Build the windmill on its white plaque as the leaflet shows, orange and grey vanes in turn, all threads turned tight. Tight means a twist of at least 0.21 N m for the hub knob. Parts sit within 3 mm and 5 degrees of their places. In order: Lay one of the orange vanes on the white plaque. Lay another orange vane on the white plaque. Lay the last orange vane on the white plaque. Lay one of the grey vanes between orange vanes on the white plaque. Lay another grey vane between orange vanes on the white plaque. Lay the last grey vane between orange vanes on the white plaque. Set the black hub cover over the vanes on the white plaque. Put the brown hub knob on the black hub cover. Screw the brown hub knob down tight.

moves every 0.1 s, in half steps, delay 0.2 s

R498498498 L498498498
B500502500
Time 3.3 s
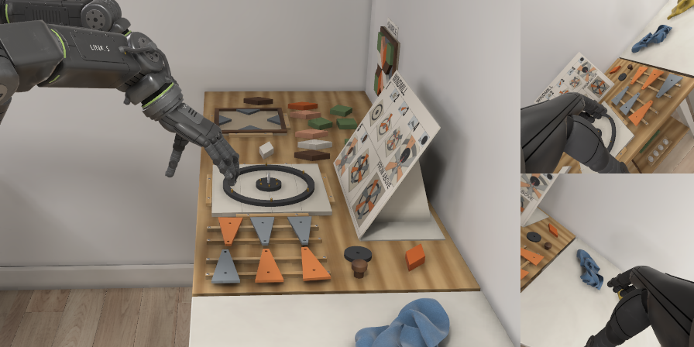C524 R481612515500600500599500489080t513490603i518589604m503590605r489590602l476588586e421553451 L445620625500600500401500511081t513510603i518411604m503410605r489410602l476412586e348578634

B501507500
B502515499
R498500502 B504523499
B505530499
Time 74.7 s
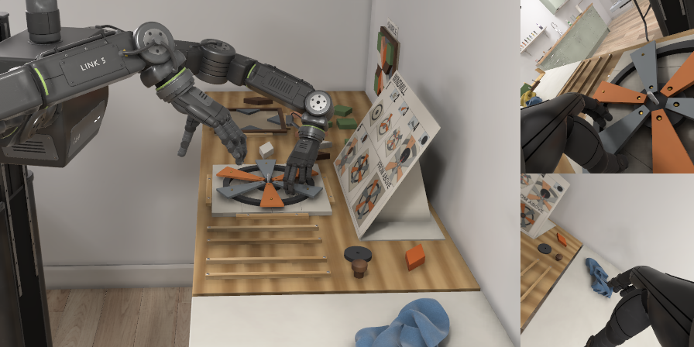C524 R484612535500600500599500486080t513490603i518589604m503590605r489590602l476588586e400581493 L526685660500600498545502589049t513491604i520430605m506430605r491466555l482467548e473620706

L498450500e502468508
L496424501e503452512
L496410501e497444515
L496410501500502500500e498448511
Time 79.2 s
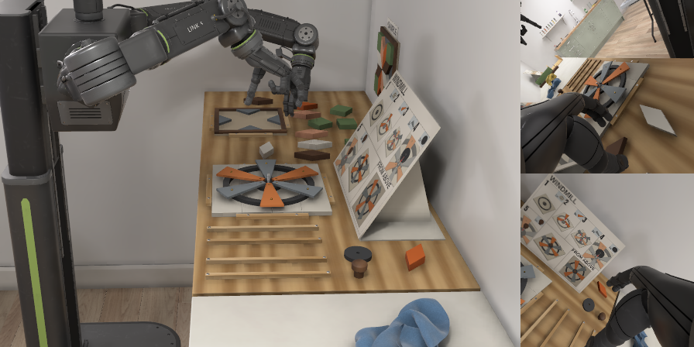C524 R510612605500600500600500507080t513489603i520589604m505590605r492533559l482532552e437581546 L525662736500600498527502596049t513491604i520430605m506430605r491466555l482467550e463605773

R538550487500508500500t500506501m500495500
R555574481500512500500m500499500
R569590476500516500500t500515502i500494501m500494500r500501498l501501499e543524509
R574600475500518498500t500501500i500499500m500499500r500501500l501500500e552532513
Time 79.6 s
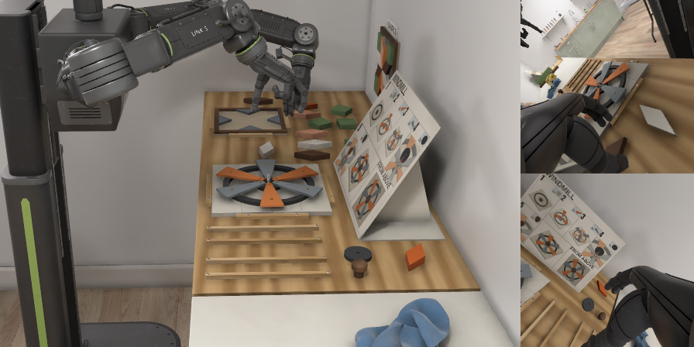C524 R513616604500600500600500504076t513495604i520581605m505585605r492533556l482532550e439582547 L525662736500600498527502596049t513491604i520430605m506430605r491466555l482467550e463605773

R576602473500518498500t500510501i500495501m500494500r500500499l500500499e557538516
R576604473500518498500t500494499i500503499m501500500r500500501l500500501e558536520
R576604475500518498500t500496499m501500500e559528526
R578604474500518498500t500494499m500502500
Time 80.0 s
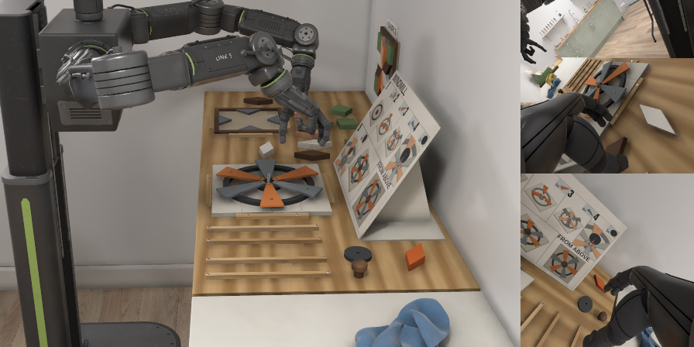C524 R528635599499600500600501493063t513503606i520577606m505580605r492534555l482533550e449588550 L525662736500600498527502596049t513491604i520430605m506430605r491466555l482467550e463605773

R578602474499516496500e563538533
R578602474499518496500
R574606473499518496500
R570608476500516498500
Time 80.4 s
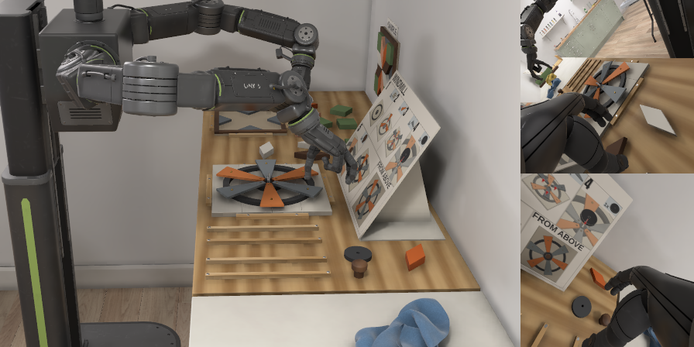C524 R540651595499600500599501484070t513498605i520581605m506581605r492534556l482533550e458591554 L525662736500600498527502596049t513491604i520430605m506430605r491466555l482467550e463605773

R557604481500512498500
R540594487500510498500
R521576491
R507556496e519526522
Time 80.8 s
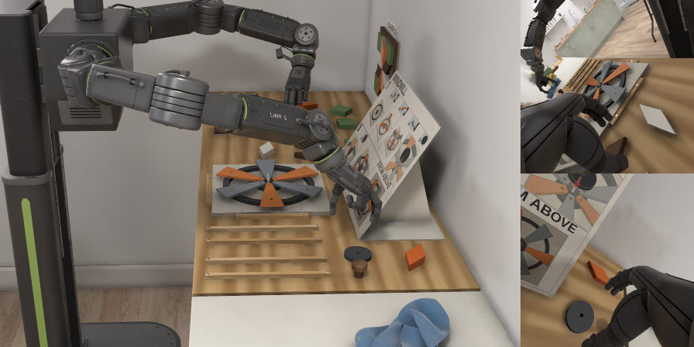C524 R554672590499600500597501474070t513498605i520581605m505581605r492534556l482533550e470601563 L525662736500600498527502596049t513491604i520430605m506430605r491466555l482467550e463605773

R502534498
hold
hold
hold
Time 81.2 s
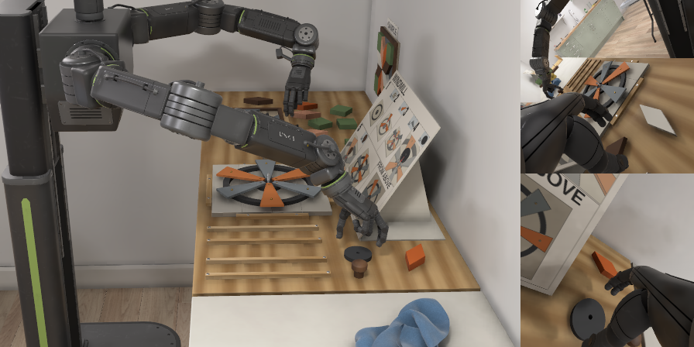C524 R556682590499600500596501472070t513498605i520581605m505581605r492534556l482533550e472605565 L525662736500600498527502596049t513491604i520430605m506430605r491466555l482467550e463605773

hold
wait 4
R498510498
R496520499500500498500
R496530499
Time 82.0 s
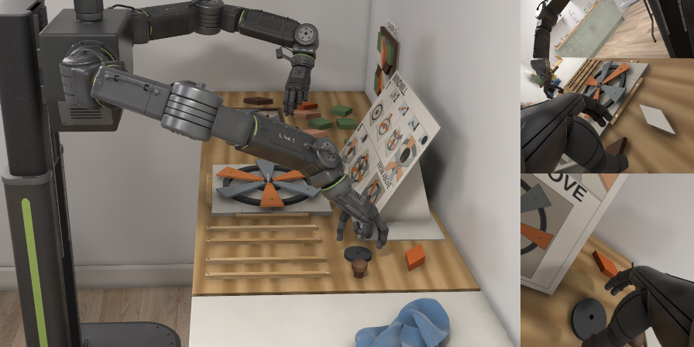C524 R556682589500600500596500472070t513498605i520581605m505581605r492534556l482533550e472605565 L525662736500600498527502596049t513491604i520430605m506430605r491466555l482467550e463605773

R496532499t500502500i500496500m500497500
R498528500t500505500i500493500m500495500
R498520500m500495500
R498512500t500504500i500493500m500495500
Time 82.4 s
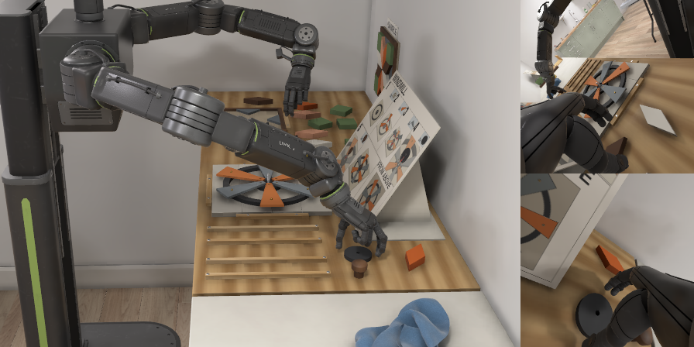C524 R556688589500600500596500472066t513500605i520577605m505579605r492534556l482533550e473608566 L525662736500600498527502596049t513491604i520430605m506430605r491466555l482467550e463605773

Rt500504500i500494500m500495500
Rt500504500i500494500m500495500
Rt500504500i500494500m500495500
Rt500499500i500499500m500495500
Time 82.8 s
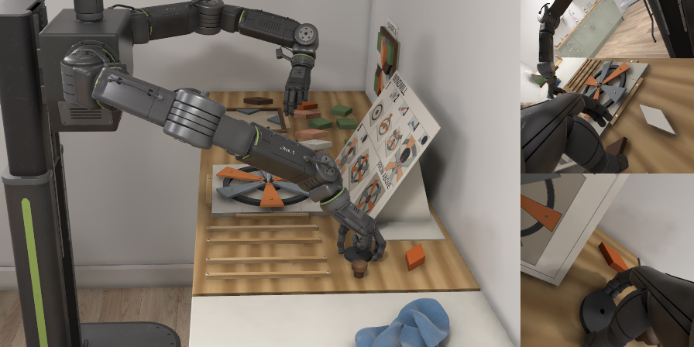C524 R556690589501600500596499472055t513504605i520570605m505574605r492534556l482533550e473609567 L525662736500600498527502596049t513491604i520430605m506430605r491466555l482467550e463605773

Rm500495500
Rm500495500
Rm500495500
Rt500503500i500499500m500499500
R498496500t500510500i500495500m500497499r500500498l500500498
R498482500t501517500i500492500m500494499
